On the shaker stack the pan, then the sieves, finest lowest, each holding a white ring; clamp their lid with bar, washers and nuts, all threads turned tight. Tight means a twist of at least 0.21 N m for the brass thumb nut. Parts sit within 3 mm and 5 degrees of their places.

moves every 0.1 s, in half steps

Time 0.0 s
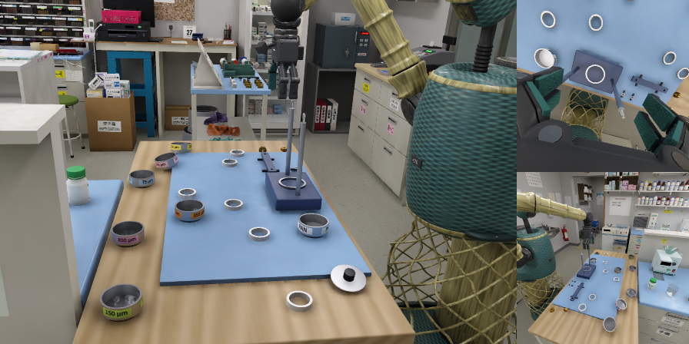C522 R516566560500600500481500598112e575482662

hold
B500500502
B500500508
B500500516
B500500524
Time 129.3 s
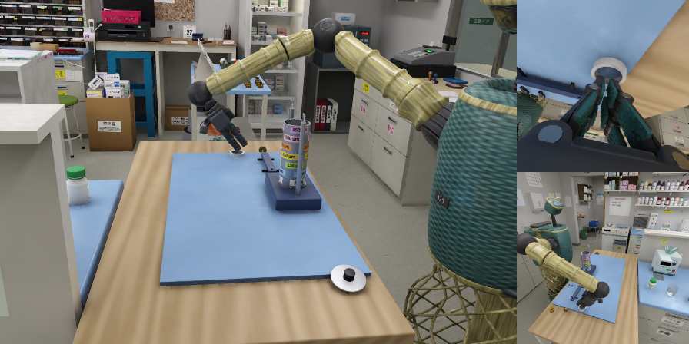C522 R486632645561579508486500599006e559534653

R502514501
R501510498
R501504498
R501500498500500500511
hold
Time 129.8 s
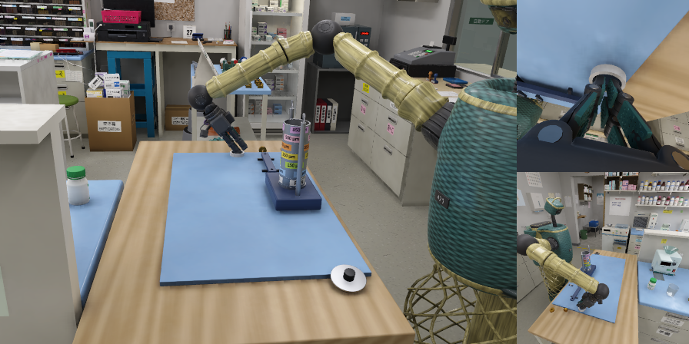C522 R486635645561579508486500599008e558535653

hold
hold
R501496498
R501482496
R502464490e512488502
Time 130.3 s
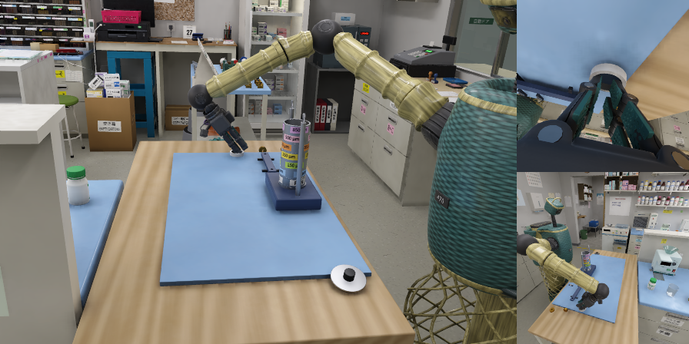C522 R486634645561579508486500599017e558535653

R505446474e515478499
R510436457e517466494
R513432437e516458487
R517434421e513458482
R519438411e510460478
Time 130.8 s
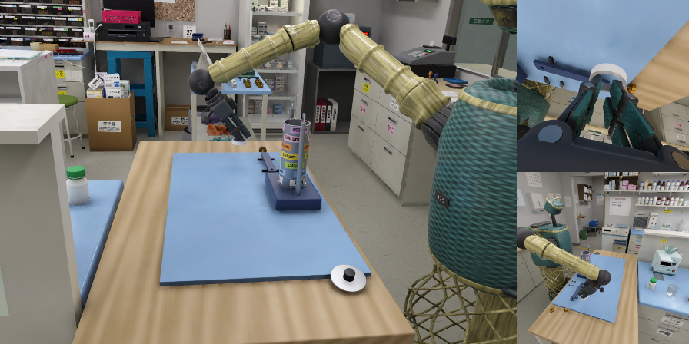C522 R489618632561579508486500599017e563526651

R520442407e507460475
R520448407e504462472
R519448405e503462469
R519448405e501464468
R519446405e500464466
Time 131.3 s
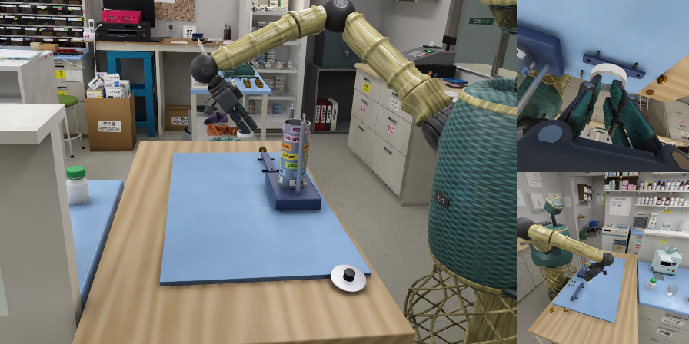C522 R494603607561579509486500599017e564515643

R519448405e499466463
R520448407e500464461
R519448405e501464458
R521448405e500466455
R521448405e498466454
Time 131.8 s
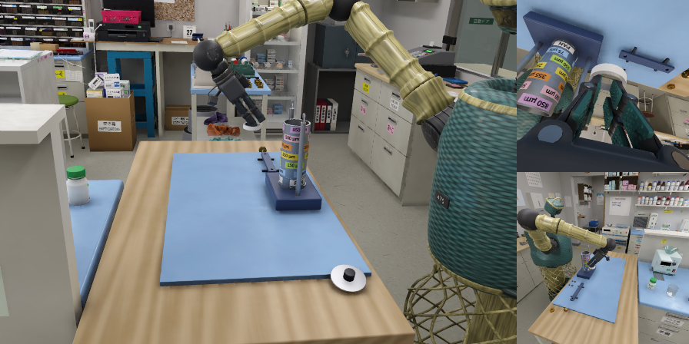C522 R499590582561579509486500599017e564505632

R520448407e498466454
R522448408e500468453
R524452413e504470455
R530458426e507472464
R534468444e513476477
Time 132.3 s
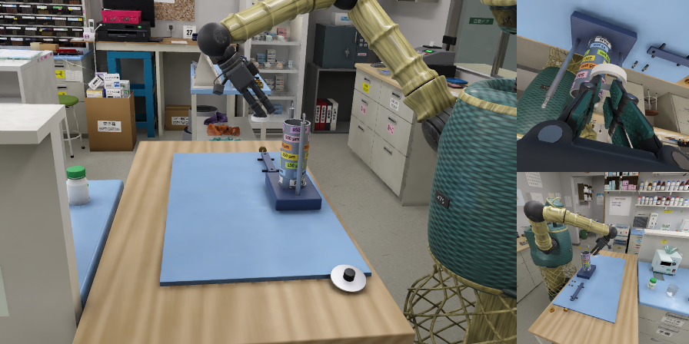C522 R506577559561579509486500599017e565496620

R537480469e518484496
R545490489e525488514
R561498504e536488529
R573500510e546488537
R575504511e545492538
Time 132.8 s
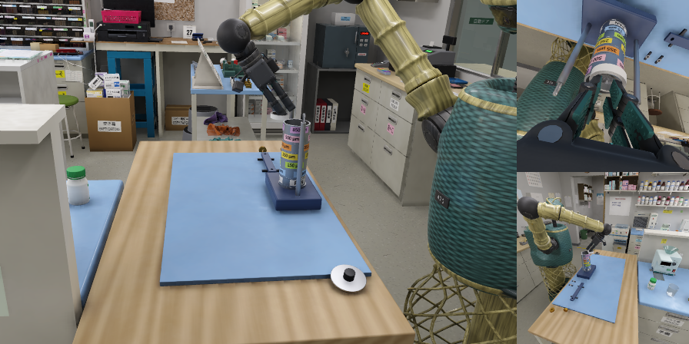C522 R520574556561579508486500599017e574492624

R566508508e537494533
R543520505e519500522
R521530501e502506511
R506532500e492508504
R500528500e489508500
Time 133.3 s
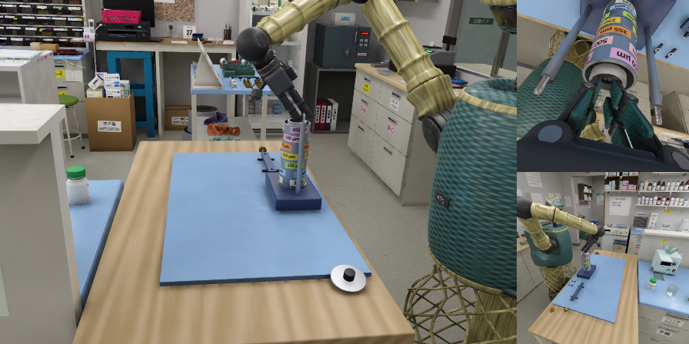C522 R530580558561579508486500599017e578492629

R500516500e494506500
Re497502501
R501500498
R501500498
hold
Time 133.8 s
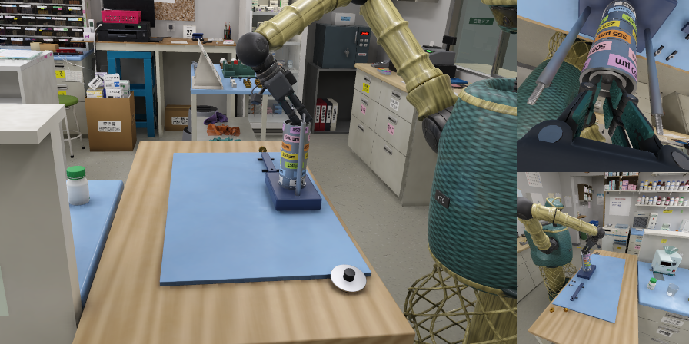C522 R530582558561579508487500599017e577493629

hold
R500504500
R499508502
R499508502
hold
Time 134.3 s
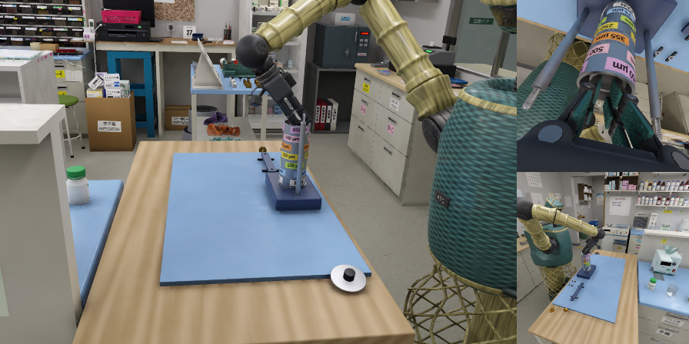C522 R530584558561579508487500599016e577493630

hold
R501500498500500500491
hold
hold
hold
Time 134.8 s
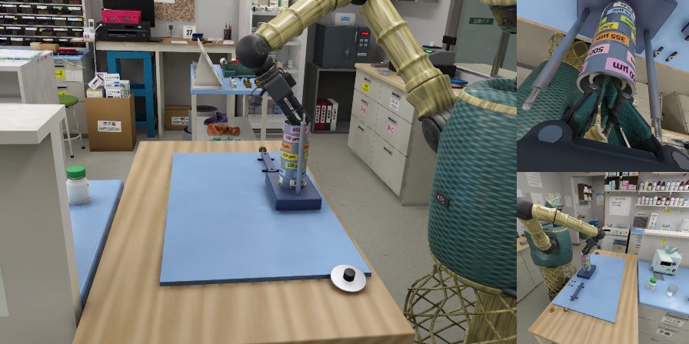C522 R530584558561579508487500599006e577493629

R501490498
R501472498
R496460499
R486460497
R463466495500500500540e489500485
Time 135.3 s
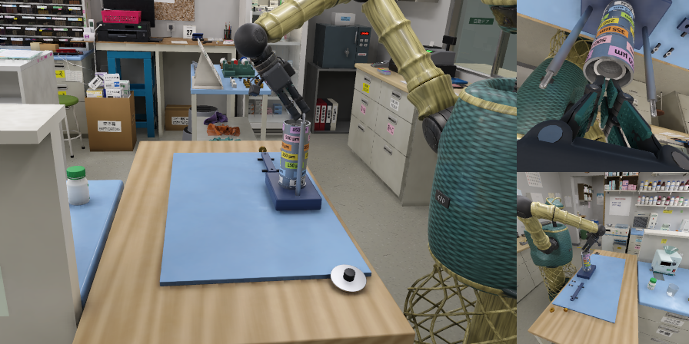C522 R528576558561579508487500599006e579491628

R439476492500500500540e467506473
R427476490500500500540e460506464
R430468487502500501532e464504461
R446466490
R463472495500500500500
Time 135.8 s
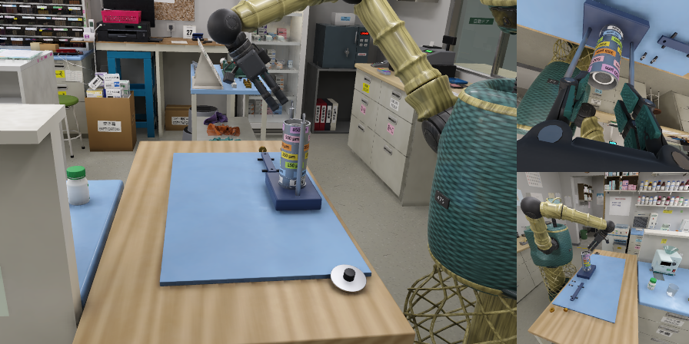C522 R511568555561579508487500599052e570493620

R480482497
hold
R499498497
hold
hold
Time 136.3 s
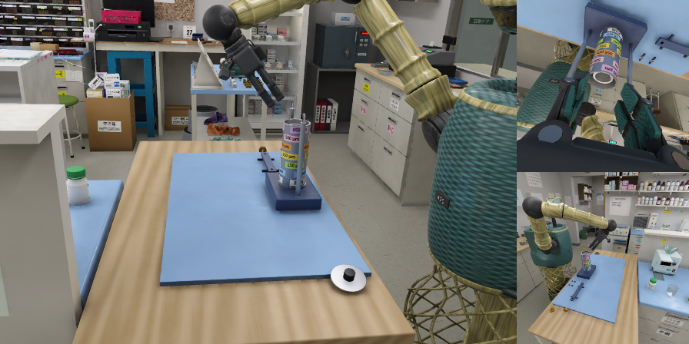C522 R509566555561579508487500599052e569493618

B500500495
B500500481
R503498503 B500500464
B500500455
B500500458
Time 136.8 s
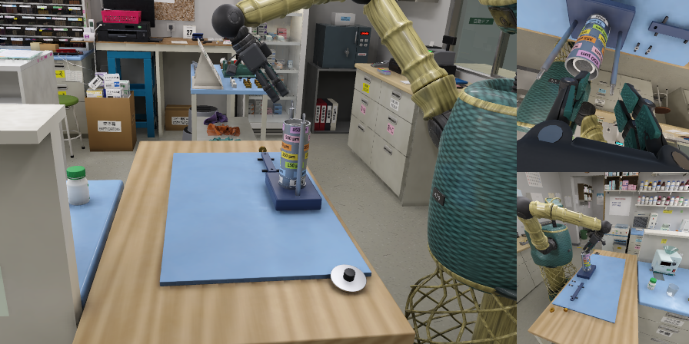C522 R514566572561579502497500600052e579493627

B500500471
hold
R498500493
hold
hold
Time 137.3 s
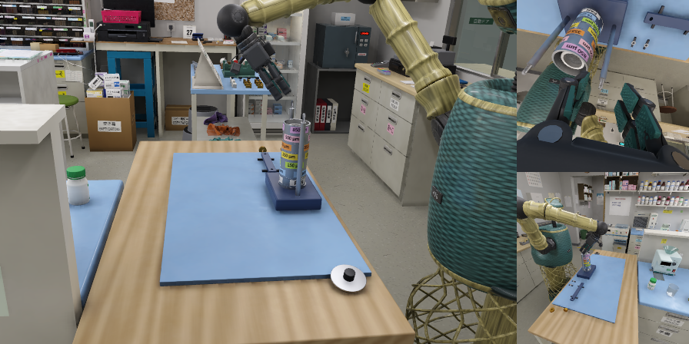C522 R516566577562579499501500600052e585492631

hold
R501500498
R498500493502500501500
R497502484503500503500
R495506474505500504500e493496485
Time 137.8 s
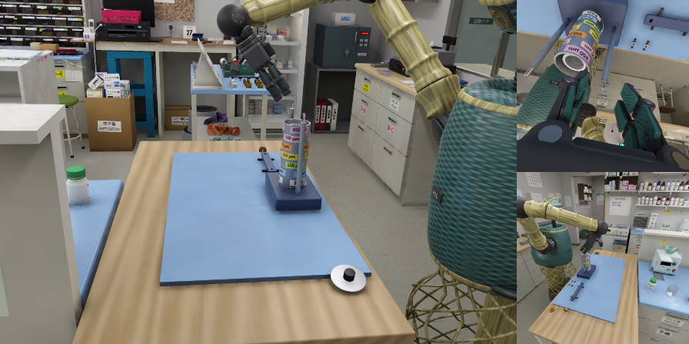C522 R516567575560580501501499600052e584492630

R495510462508500507500e488494476
R491514450509498510500e485490467
R491514439511498511500e483488455
R491518428512498513500e481488448
R492524418513498516500e479486441
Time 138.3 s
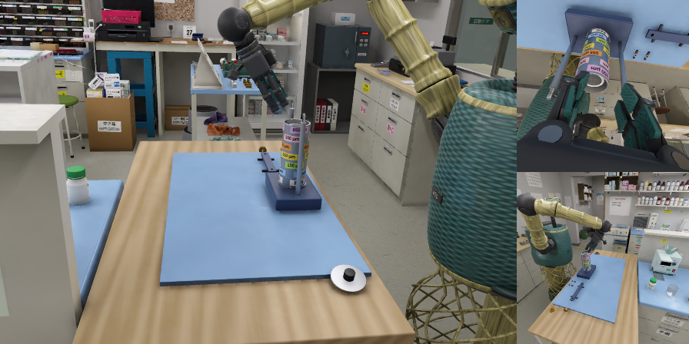C522 R513571559552585510500488599052e580489619

R494530408515498518500e477486436
R495536400514498520500e475488429
R498540392512496519500e476490423
R502544387509494521500e475492418
R508548381509494521500e476494416
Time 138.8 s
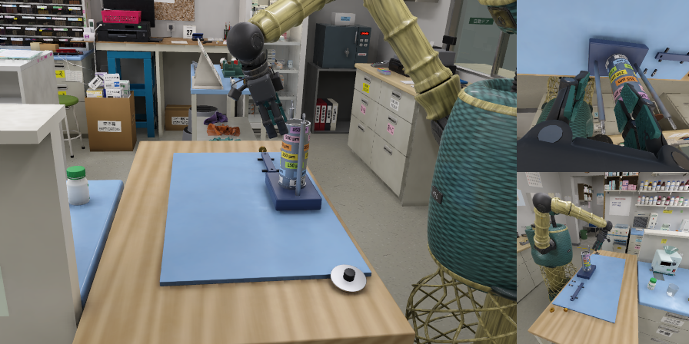C522 R513582531536590523499476597052e573486599

R516552378507494522500e477498412
R522558374505494521500e480502411
R528560374503492520500e481504409
R534564374501492520500e483506408
R541564379497492518500e486510412
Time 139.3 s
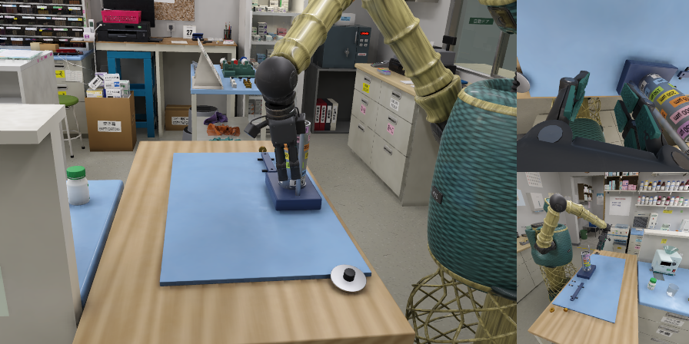C522 R520598498517594529497471596052e567487573

R549564382496492516500e487514416
R555564388495490513500e488514419
R558562396494490511500e491516422
R561560405492492510500e494518430
R560556414493494508500e496518437
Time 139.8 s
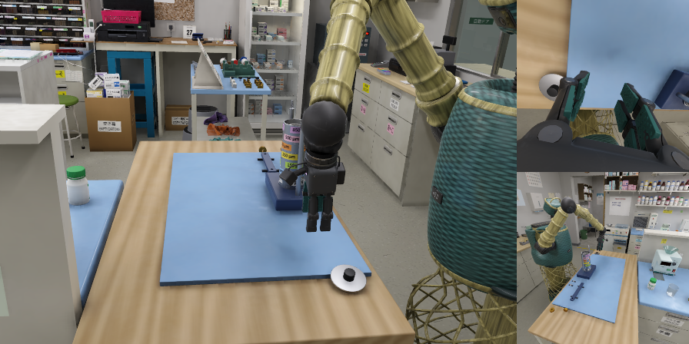C522 R535615469504596526492474596052e565491551

R559550424492494505500e497516441
R557544434492494504500e497514450
R550538446493494502500e498514459
R542532456495494502500e498514465
R534524466495496502500e499510474
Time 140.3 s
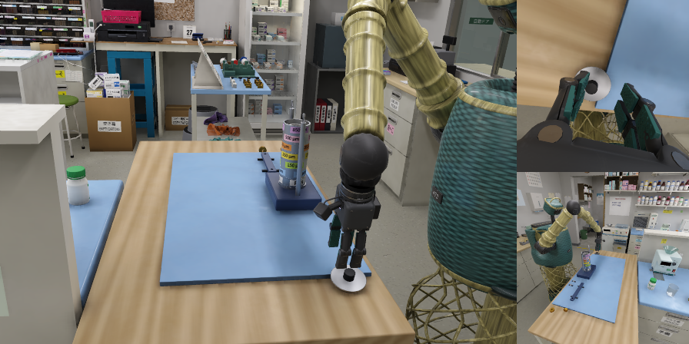C522 R548626454500598522487478597052e564496537

R526516478496498500500
R515508489
hold
hold
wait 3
R499500502
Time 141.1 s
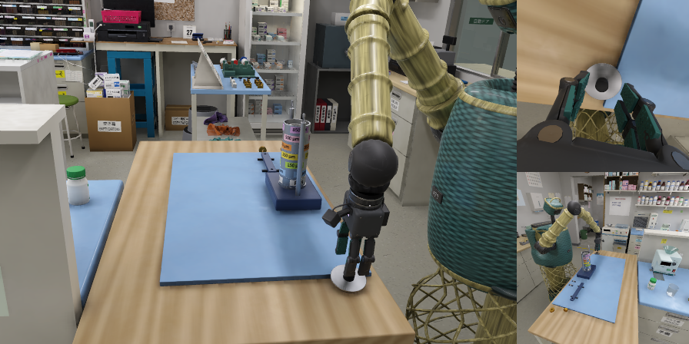C522 R551627452500598520487480597052e564496534

hold
hold
hold
R500512500501500503492
R501524503502498505500
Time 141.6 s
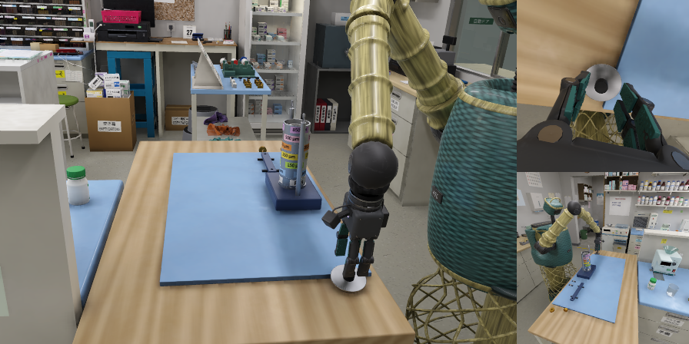C522 R551629452499598521487479597044e565496533

R503532503502498505500
R503532503503500503500
R500524504501500503500e499508485
R499516504e496508494
R499508502e497504497
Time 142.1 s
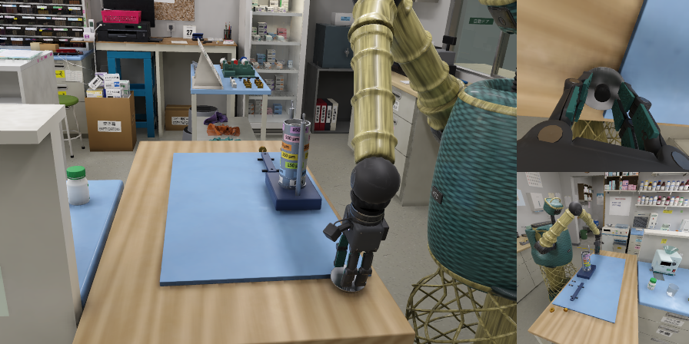C522 R551636453496597522487478597044e565498529

R502504501e499502497
Re500502500
hold
R499498502500500500470
hold
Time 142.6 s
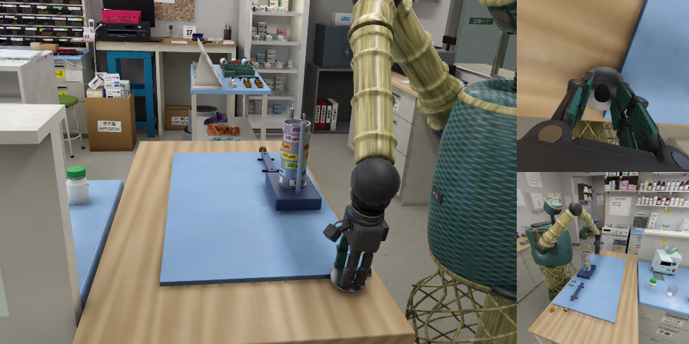C522 R551636453496597522487478597028e565498529

R500500500
hold
R500498500
R500484500
R497466501500500500490
R489446513e505478538
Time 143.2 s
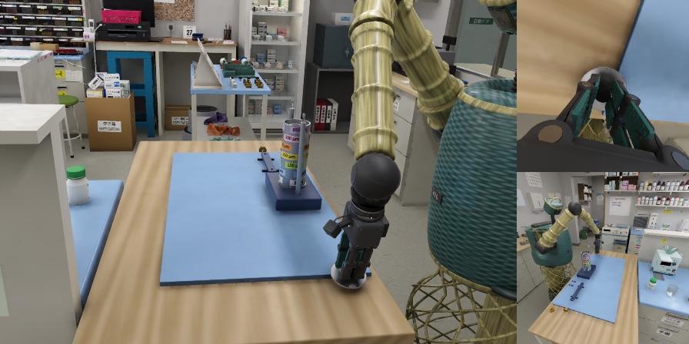C522 R551632453496597522487478597021e566496530

R479434528498500499500e501474560
R465430549496500499500e501470582
R456432565496500499500e501472594
R453438574496500499500e499478598
R450444575496500500500e499482598
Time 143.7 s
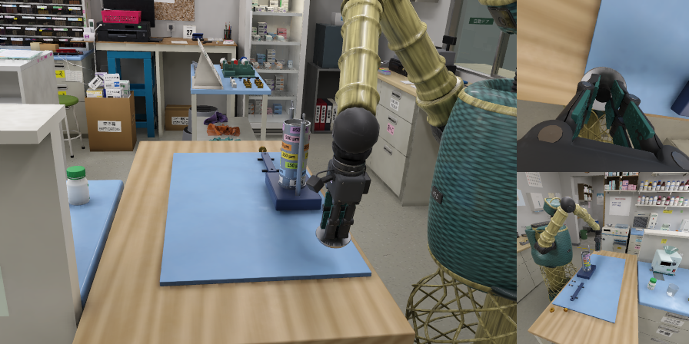C522 R543616465497598519487481597021e567489552

R450448577496500500500e501486599
R452448578496500499500e504490598
R452448578496500499500e507494596
R452448578494500500500e509496595
R450446577494500500500e512498594
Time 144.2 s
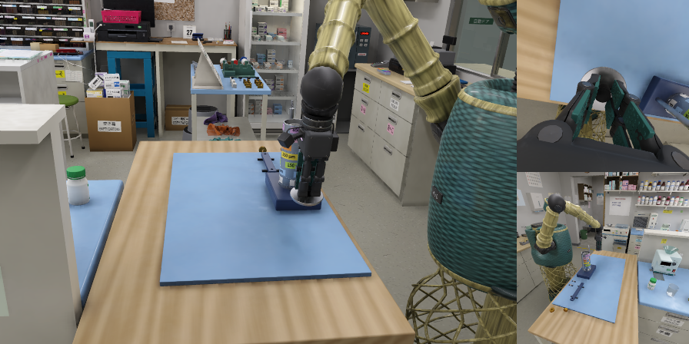C522 R528601488498599513486487598021e568487580

R452446578496500499500e513504590
R452448578496500499500e513508586
R450448577496500500500e516508583
R451446580496500500500e517510581
R455448579496500499500
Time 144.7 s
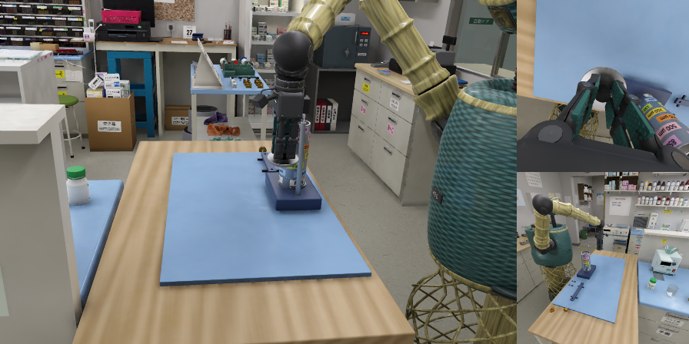C522 R515587509498600508486492599021e571489604

R460450583494500498500
R471454588494500500500e527514581
R486460595496500500500e533516587
R501466599496500499500e542516588
R517472598496500499500e550518589
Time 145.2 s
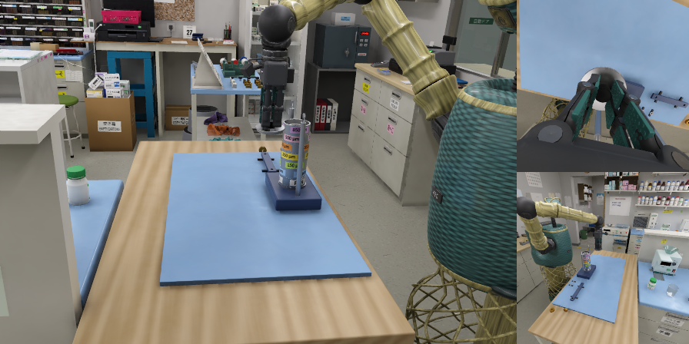C522 R508575534500600502486498599021e580493627

R529478592e555520587
R534486581498500499500
R533492566
R525496546
R517498528
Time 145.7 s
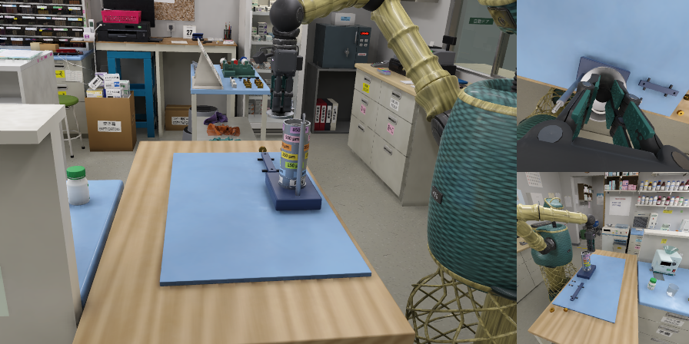C522 R516572554500600499486500599021e593498646

R508498514
R503498503
hold
hold
hold
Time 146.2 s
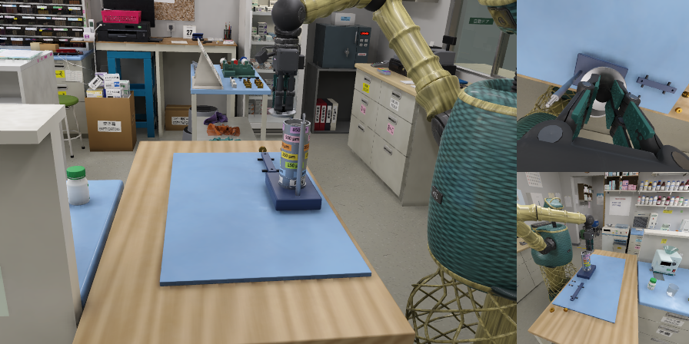C522 R517572556500600500486500599021e594498647

R501500498
R501500496
hold
hold
hold
R515500501499502502500e508506514
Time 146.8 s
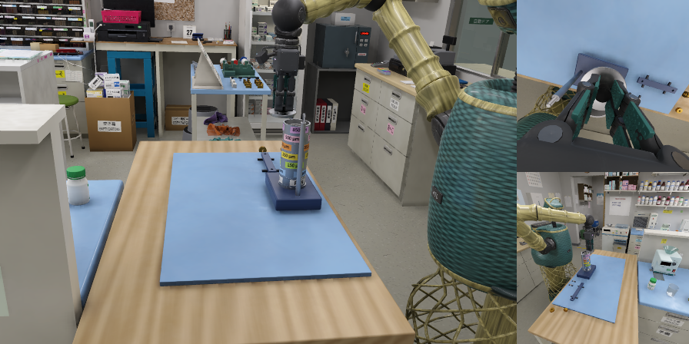C522 R517572556500600500486500599021e594498647

R528500504499502504500
R542502507497500507500
R545506506495500507500
R537512505495500507500
R523518502
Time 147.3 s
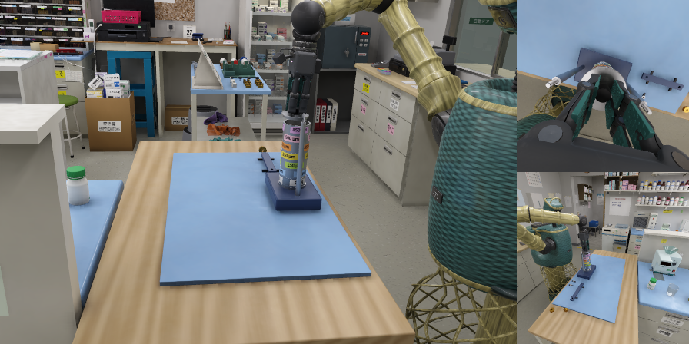C522 R527574558494600497487502599021e602500654

R510518502499500502500
R503514499
R504508500
R506504500
R506502500
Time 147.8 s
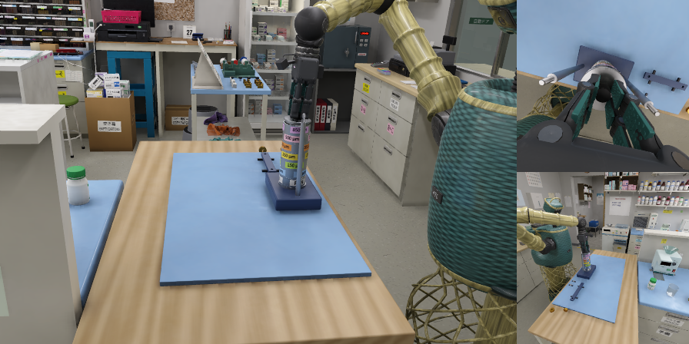C522 R529577558493600497487502599021e603501656

R503504499
R499506497501500496500e488504498
R495506496502500490500
R494506498502500490500
R494504498501500492500
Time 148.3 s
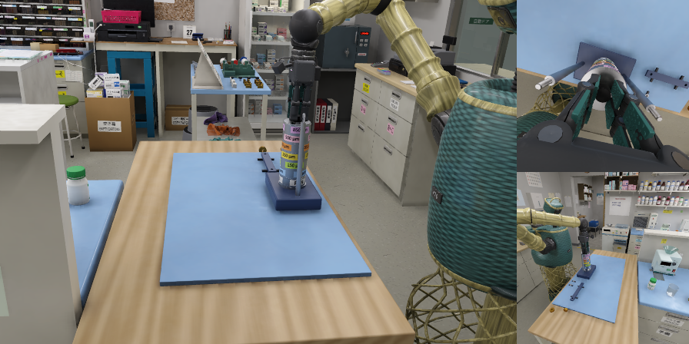C522 R528579557499600498487502599021e600502654

R498502499
hold
hold
R500502500500500500515
hold
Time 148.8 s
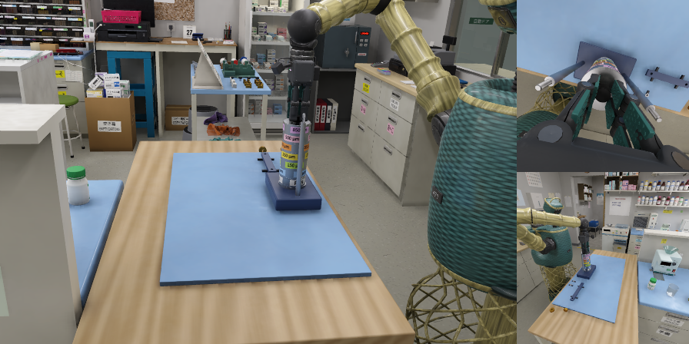C522 R528579557500600498487502599027e599501654

hold
R501500498
hold
R499490497
R496474499
R482470497
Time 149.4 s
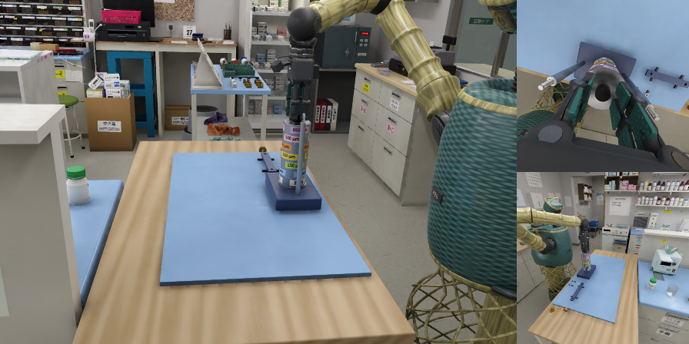C522 R527577557500600498487502599036e599501653

R460476493e479496481
R435486491e461498473
R417492488500500500520e451498465
R421494489500496500500e451500465
R436500493500488500500e458506476
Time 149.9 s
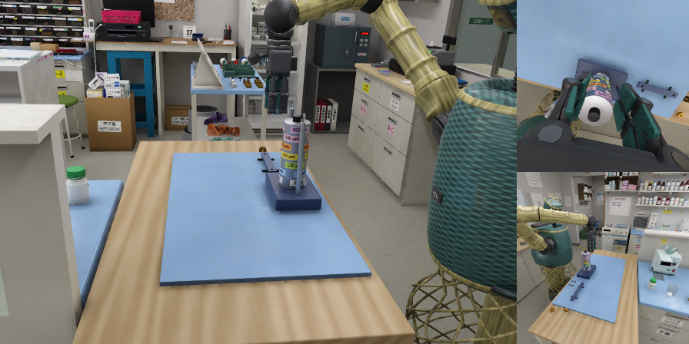C522 R510573555501600498486502599056e590500646

R452510510501482503500e470516495
R462522528501476503500
R470534546499470502500
R474540557500466500500
R481544561502462501500e496548545
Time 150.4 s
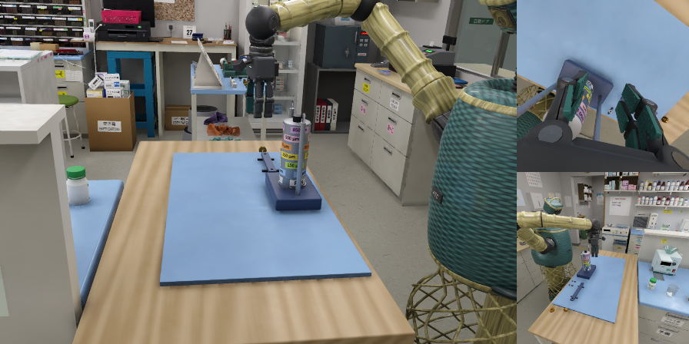C522 R501578562501600498465502594056e584508650

R486544561502462501500e500550547
R493542559501462503500e506548547
R498540557499462502500
R502540556500462500500
R507540556502462501500
